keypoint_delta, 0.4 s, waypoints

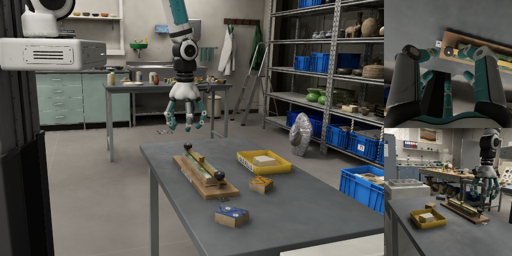R -21 261 1160, 1 100 1, -38 1 -92, 75, tips 0 -46 147, 43 -14 147, 26 37 147, -27 37 147, -43 -14 147. Base. Camera 397, 0 23 97, 100 -2 0

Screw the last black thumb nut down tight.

R481464490509500521491500477t500489500i512496500m508510500r493510500l488496500 B500500500
